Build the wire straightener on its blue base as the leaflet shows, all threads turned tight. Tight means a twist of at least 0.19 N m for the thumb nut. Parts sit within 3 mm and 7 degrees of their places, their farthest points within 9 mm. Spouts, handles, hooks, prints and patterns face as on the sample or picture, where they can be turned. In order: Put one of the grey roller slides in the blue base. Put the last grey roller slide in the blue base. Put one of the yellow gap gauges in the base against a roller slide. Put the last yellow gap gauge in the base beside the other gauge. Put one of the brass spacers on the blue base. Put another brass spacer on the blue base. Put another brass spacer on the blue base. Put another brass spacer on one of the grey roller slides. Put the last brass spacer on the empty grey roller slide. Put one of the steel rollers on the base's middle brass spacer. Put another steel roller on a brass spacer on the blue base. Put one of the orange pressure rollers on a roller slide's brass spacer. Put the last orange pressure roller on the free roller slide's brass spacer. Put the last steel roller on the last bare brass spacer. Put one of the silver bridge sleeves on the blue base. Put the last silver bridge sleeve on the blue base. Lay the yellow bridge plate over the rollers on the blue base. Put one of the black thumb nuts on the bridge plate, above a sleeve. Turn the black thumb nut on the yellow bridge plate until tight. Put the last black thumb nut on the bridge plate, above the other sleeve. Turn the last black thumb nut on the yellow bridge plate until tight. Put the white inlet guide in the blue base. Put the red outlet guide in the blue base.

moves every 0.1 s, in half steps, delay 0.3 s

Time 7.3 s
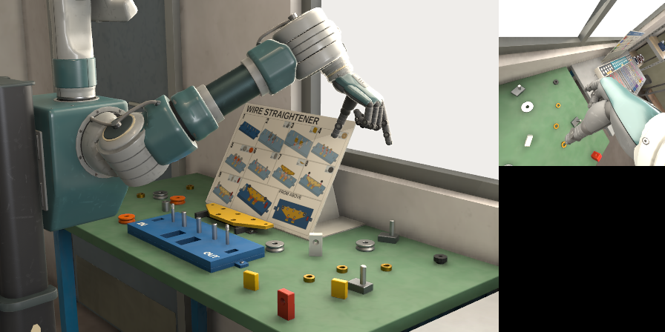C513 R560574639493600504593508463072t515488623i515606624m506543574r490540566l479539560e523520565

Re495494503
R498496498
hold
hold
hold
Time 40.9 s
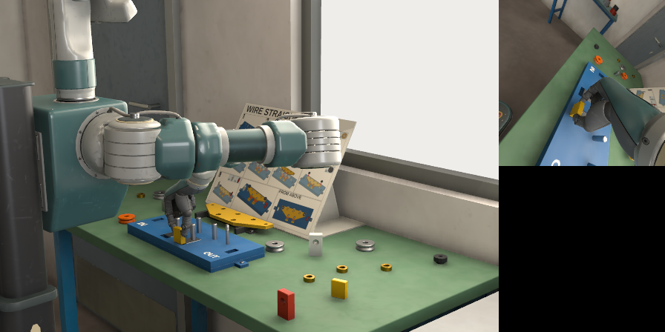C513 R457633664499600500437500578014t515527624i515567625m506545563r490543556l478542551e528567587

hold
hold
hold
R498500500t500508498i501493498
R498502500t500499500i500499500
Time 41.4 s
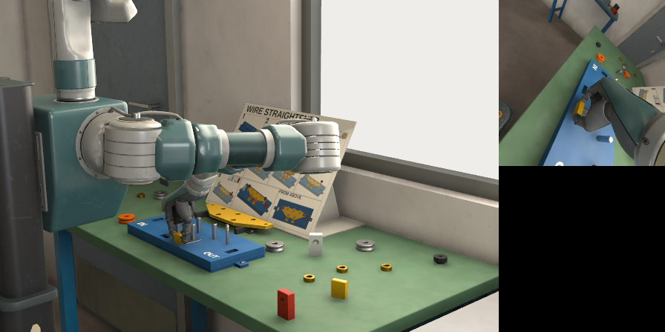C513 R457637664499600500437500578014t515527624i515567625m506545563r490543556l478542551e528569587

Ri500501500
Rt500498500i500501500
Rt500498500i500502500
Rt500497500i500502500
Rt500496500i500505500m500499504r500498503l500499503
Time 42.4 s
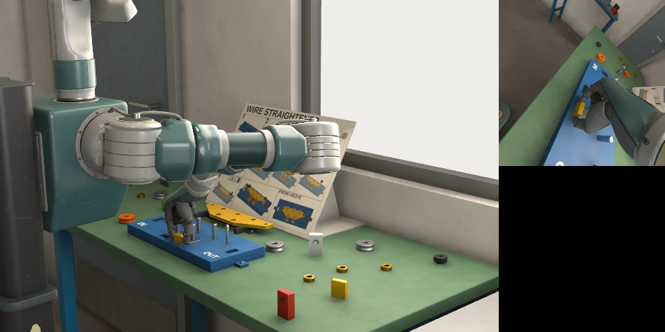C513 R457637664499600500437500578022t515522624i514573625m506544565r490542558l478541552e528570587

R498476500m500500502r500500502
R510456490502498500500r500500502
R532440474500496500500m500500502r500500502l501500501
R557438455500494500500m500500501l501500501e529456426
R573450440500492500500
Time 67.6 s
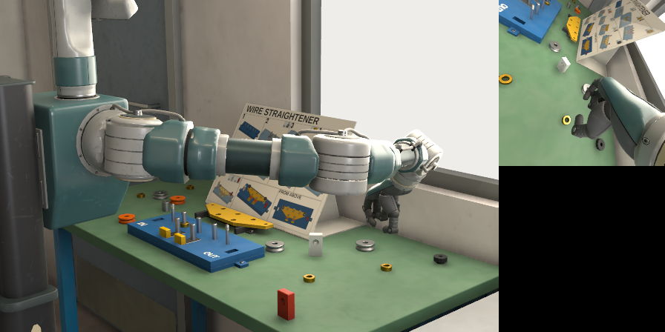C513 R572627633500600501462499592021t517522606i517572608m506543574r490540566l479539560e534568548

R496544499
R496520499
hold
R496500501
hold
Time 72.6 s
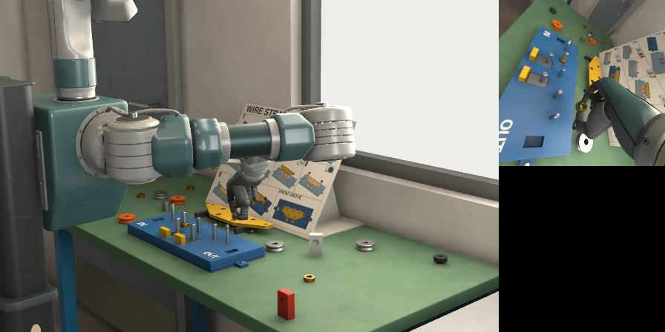C513 R489630672499600500467500595010t518529607i518563608m506545563r490542556l478541551e531560578

R454504521e483508539
R477504509
hold
R500502500
hold
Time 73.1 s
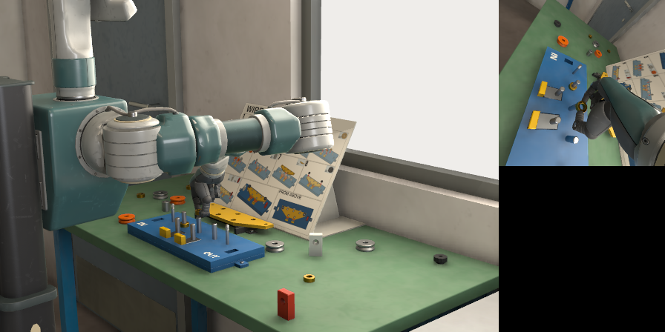C513 R469630682500600500469500595010t518529607i518563608m506545563r490542556l478541551e524561595

R498500500
hold
hold
R498504500500500502500
R500510502497500503500
R500514502
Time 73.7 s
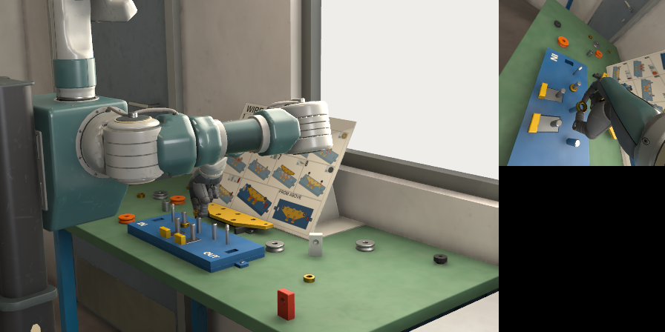C513 R468631682500600500469500595010t518529607i518563608m506545563r490542556l478541551e524561595

R498516502
R496524499
R496534499
R498540500
R498538500
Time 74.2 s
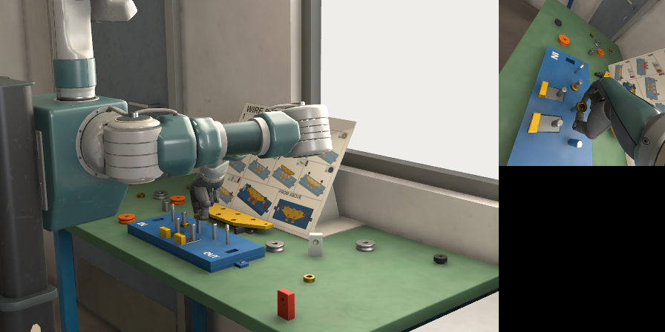C513 R469634683498600499469501595010t518529607i518563608m506545563r490542556l478541551e524563596

R496526499
R496514499t499504498i501494498r500501499
R498506500t500502499i501498499r500501500
R498504500t500499500i500501500r500499500
Rt500498500r500499500
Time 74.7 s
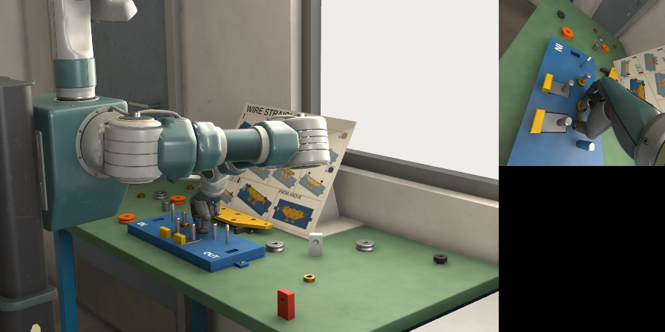C513 R468642683498600499469501595010t518529607i518563608m506545563r490542556l478541551e523569596

Rt500497500i499502500
Rt500497500i499503500
Rt499495500i499507500m500499502r500500501l500499501
Rt499494500i499508500m500499505r500499504l501498503
Rt499495500i499508500m500500506l501498505
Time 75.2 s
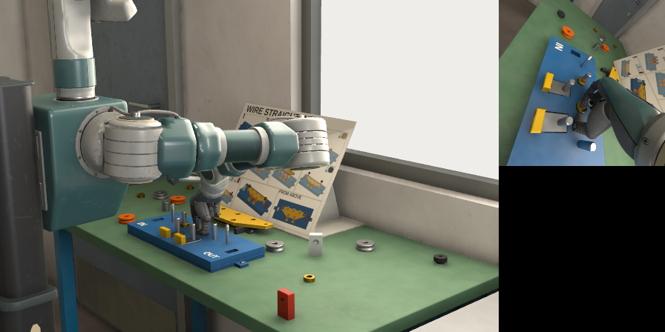C513 R469642683498600499469500595013t518527607i518564608m506545563r490542556l478541551e523569596

Rt499497500i499505501m500500506r500499506
R498488502t499500500m500499507r500500506l500500505
R498470502t500503499i500498500e502474500
R498436502t501506499i501494499m500499500r500501500l500501500
R499414496t501508498i501492497m500500497r500500497l501500497
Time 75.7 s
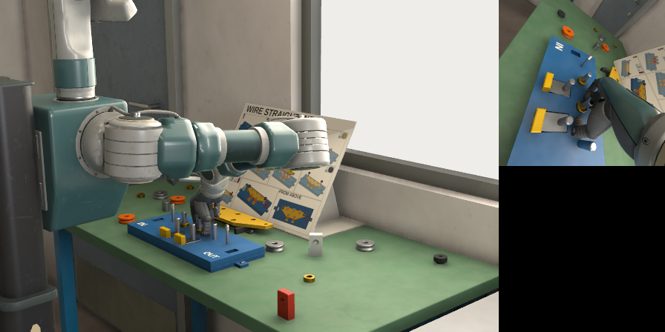C513 R469642683498600499469501595023t517520606i517573607m506544570r490540562l479539556e523569596

R520422474500506500500t500499501i500501501m500500501r500499501l500500501
R549450447500514500500r500500502l500500502e531462435
R570478425500520500500r500500502l500500502
R575492418500522498500r500500501l501500501
R576500416498524498500t500499500
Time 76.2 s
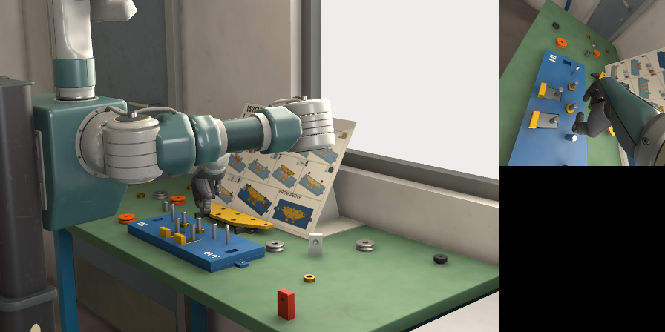C513 R471627680498600499472501596016t517525606i517569607m506543573r490540564l479539558e525560593

R575500418498522500500
R575500418498522500500e515496395
R575500418500522498500e510496390
R575500418500522498500e502498390
R575500418498522498500
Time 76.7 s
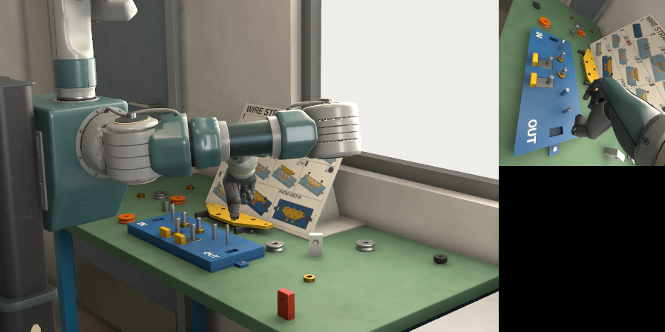C513 R491625659498600499491500600020t517522607i517572608m506543574r490540566l479539559e533558568

R575502418498522500500
R575498418498524500500
R575500418500524500500
R575500420500522498500
R575508422500522498500
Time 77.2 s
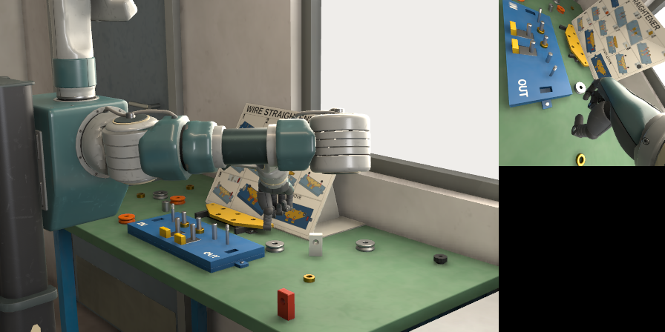C513 R510625638499600500510500599020t517522607i517572608m506543574r490540566l479539559e533558540

R567520427498520498500e465504425
R543552452498514500500
R518582482
R500588498
R496568501
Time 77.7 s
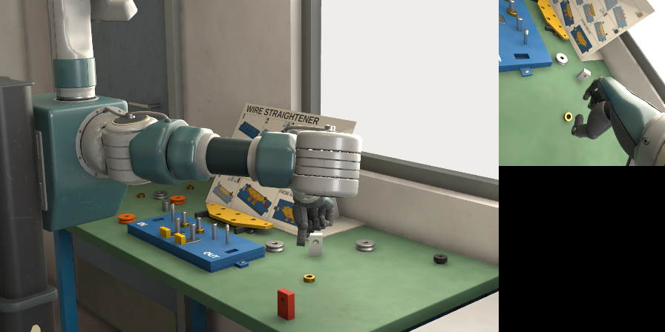C513 R529628618500600500529500596020t517522607i517572608m506543574r490540566l479539559e525560516

R496538501
R496516499
R498504500
hold
hold
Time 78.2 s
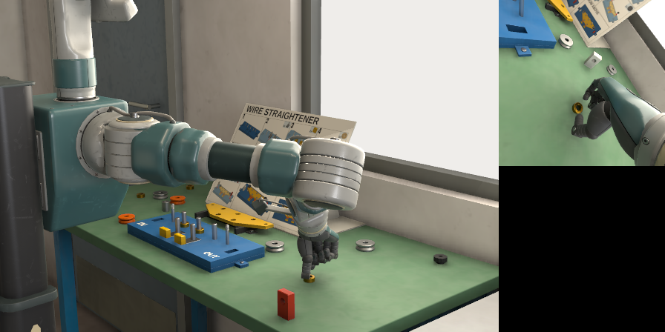C513 R530645617500600500530500595020t517522607i517572608m506543574r490540566l479539559e526564518

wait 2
R497508503
R499518506t500503500i500497500
R499522504t500505500i500495500
R498516502i501495500
R496510499i501495500
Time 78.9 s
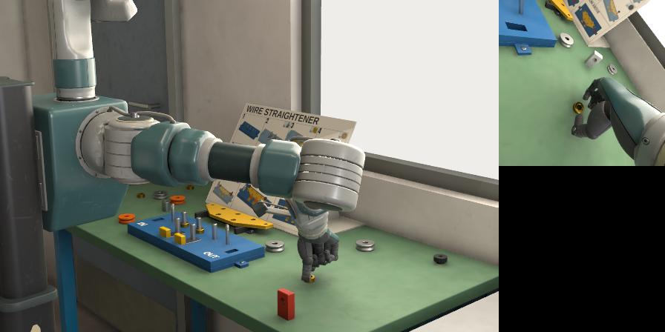C513 R530645617500600500530500595020t517522607i517572608m506543574r490540566l479539559e526565518

Rt501502500i501495500
Ri500495500
Rt500503500i500495500
Rt500500499i500498499
Rt500503498i501497498m500500497r500500497l500500498
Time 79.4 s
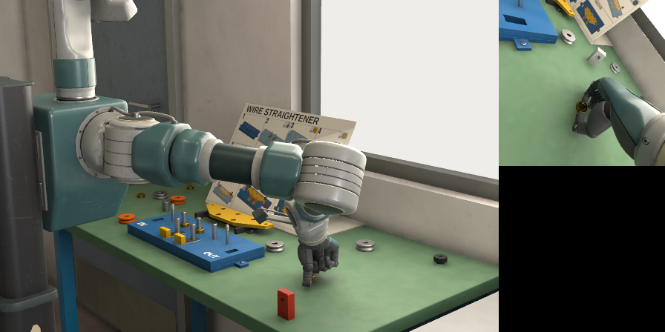C513 R530649618500600500530500595011t517527607i518564608m506543574r490540566l479539559e527566519

Rt500506497i501495497
Rm500500497r500500497l500500497
Rt500506498i501492498m500500497r500500497
R498492502m500500497r500500497l501501498
R498478502i501492497m500500497r500500497l501501498
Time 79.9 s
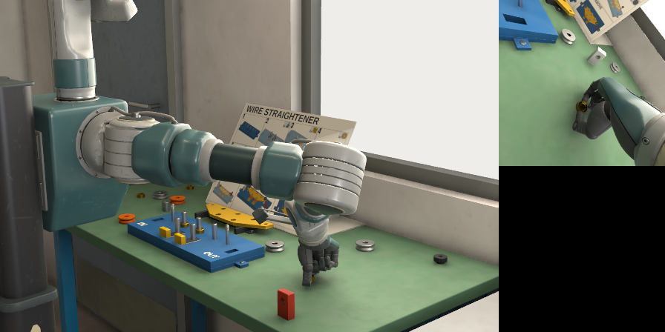C513 R530649618500600500530500595009t517529606i518563607m506543571r490540564l479539558e527566519

R490454508m500500497r500500497l500501498
R477430520e502476500
R457426538500502500500m500500497r500501497l500500498e510476521
R440436556e520482548
R427456570500502500500m500501498l500501498e527492572
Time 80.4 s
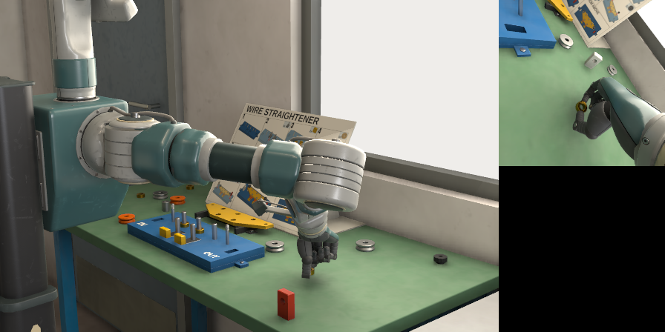C513 R530643619500600500530500595009t517529607i518563608m506543567r490540559l479541554e527565519

R422470575500504500500e530498588
R420478576m500501498r499501499l500501499e525500598
R418482576500504498500e522500605
R418484576e514500612
R418486576500504500500r500502499e505502616
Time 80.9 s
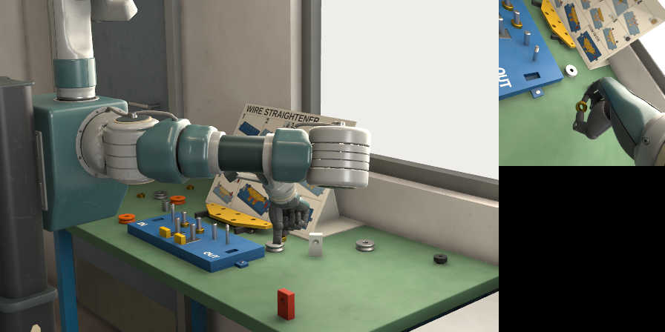C513 R514631634500600500532500595009t517529607i518563608m506544564r490541557l478542552e532561532

R420488576e498504620
R420492576500504500500e486506620
R418496576e478508618
R420502574502504500500e471514610
R433508561e469512592
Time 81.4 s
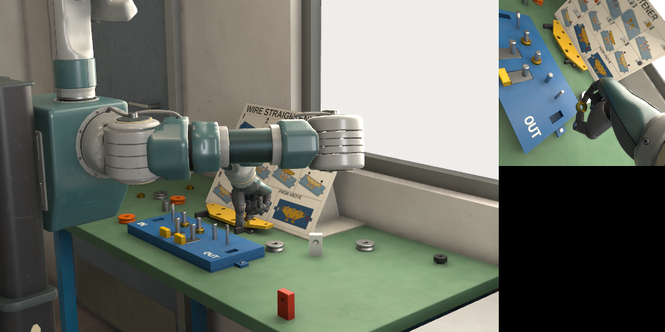C513 R494627654500600500535500594010t517529607i518563608m506545562r490543556l478542551e534562562

R454518539e477520558
R477520520e485516531
R490514506e493514511
R496508501e497508503
hold
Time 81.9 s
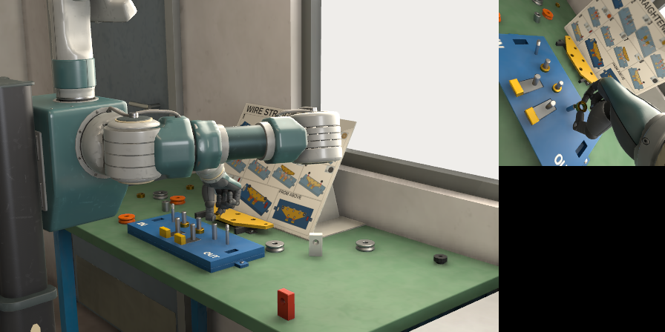C513 R479630669500600500537500593010t517529607i518563608m506545562r490543555l478542551e528564587

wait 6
R500500500
hold
hold
hold
R498504502500502500500
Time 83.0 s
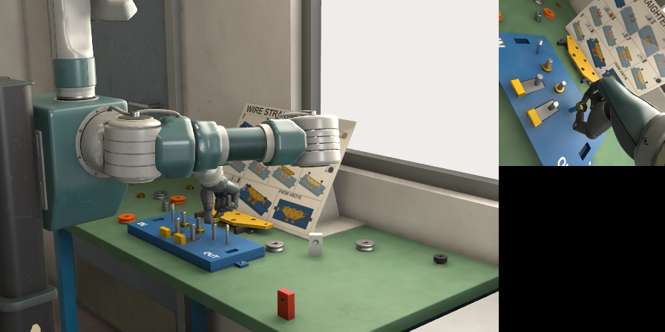C513 R478631669500600500537500593010t517529607i518563608m506545562r490543555l478542551e528566588

R497508503
R497512503
R496514501
R496524499
R496532499
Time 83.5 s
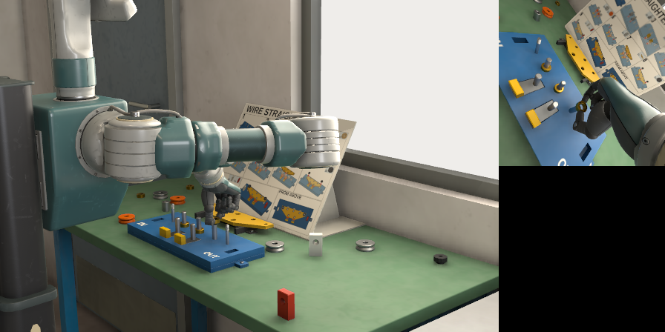C513 R479632670500600500538500593010t517529607i518563608m506545562r490543555l478542551e527567588

R498538500
R498538500
R498528500
R498514500500500500500t499504498i501494497
R498506502t500501499i501498499e500498502
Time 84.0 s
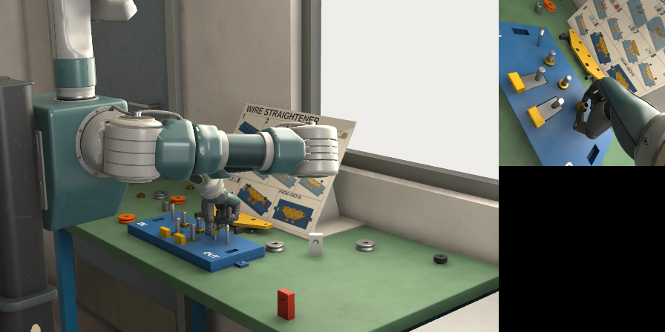C513 R479639669500600500538500593009t517529607i518563608m506545562r490543555l478542551e527571588

Rt500499500i500501500
Rt500498500i500501500
Rt500498500i500502500
Rt499497500i499503500
Rt499494500i499507500m500500502r500499501l500499501
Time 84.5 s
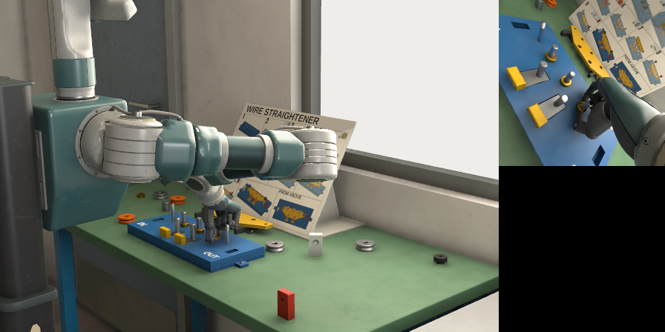C513 R479642669499600500538500593011t517528607i518564608m506545562r490543555l478542551e526573589

Rt499493500i498509500m500500505r500499502l500500503
Rt500494500i499508500m500499506r500498506l501498505
R496498499m500499510r500499504l500499503
R496488499t500501500m500499508r500498508l501498506
R498472500i500499500m500500505l501499504
R498452500t500505499i501495499m500500499r500500502l501500501
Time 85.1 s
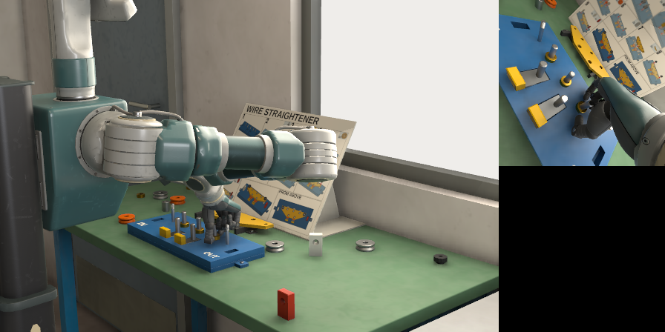C513 R479643670499600500538500593022t516521607i517571607m506544566r490542557l478541553e526573589

R498444500t500507498i501492498m500500497r500500497l501500497
R498452500t500501500i500500501m500500501r500500501l500500501e505468497
R498470500i499502502m500500502r500500502l500500502e502478498
Rr500500502l500500502e500486502
hold
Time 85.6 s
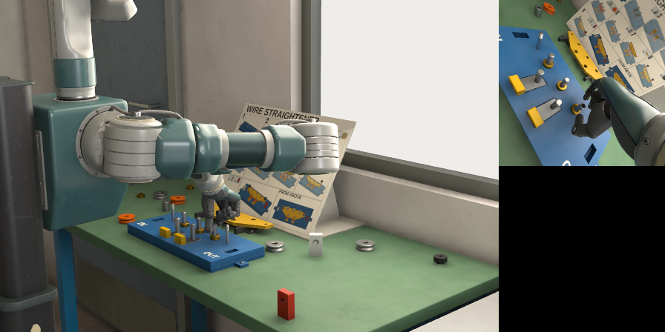C513 R479635669499600500538500593017t517524606i517569606m506543572r490540564l479539558e527569588

hold
hold
hold
B500503500
B501510501
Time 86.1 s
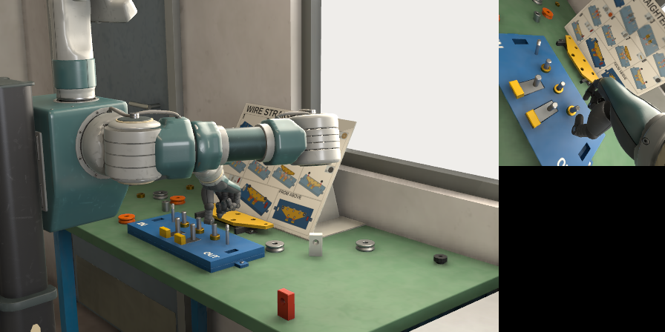C513 R479631669499600500538500593020t517523606i517571608m506543574r490540566l479539559e527566588

B502521502
B503531503
B504540504
B505547505
R498498500 B506554505
B506560506
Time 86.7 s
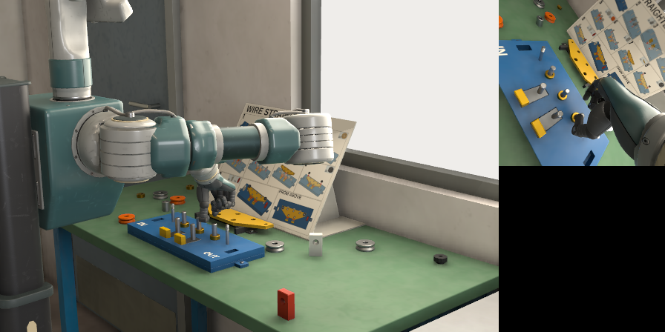C513 R476631673499600501537500593020t517523606i517571608m506543574r490540566l479539559e523566595

B506565506
B506569507
B507572507
B507573507
B507573507
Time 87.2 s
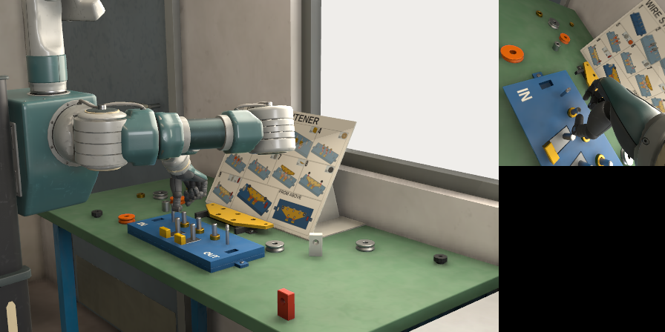C513 R455631699499600500535500594020t517523606i517571608m506543574r490540566l479539559e506566619

B507571506
B507569506
B507565506
B506560506
B505554506
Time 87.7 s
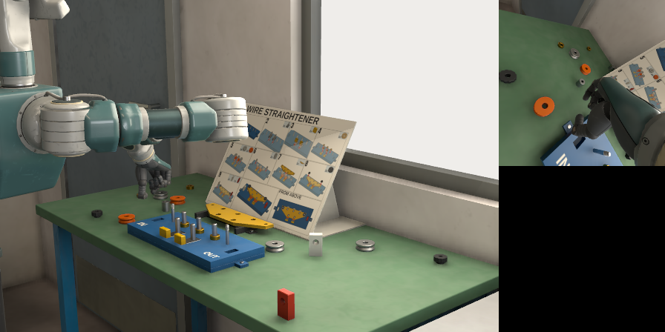C513 R432631726499600500533500594020t517523606i517571608m506543574r490540566l479539559e483566650

B504547505
B504539504
B503530502
B502521502
B501511501
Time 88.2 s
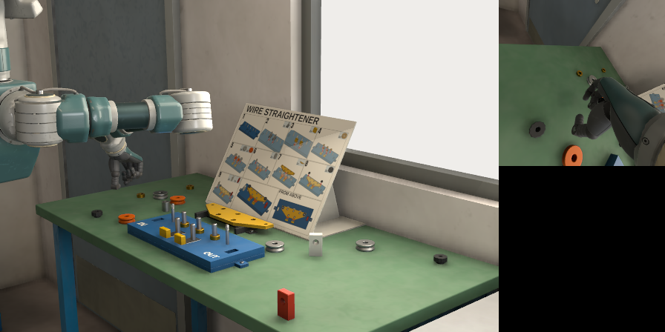C513 R409631753499600500531500595020t517523606i517571608m506543574r490540566l479539559e463566675

hold
hold
hold
hold
hold
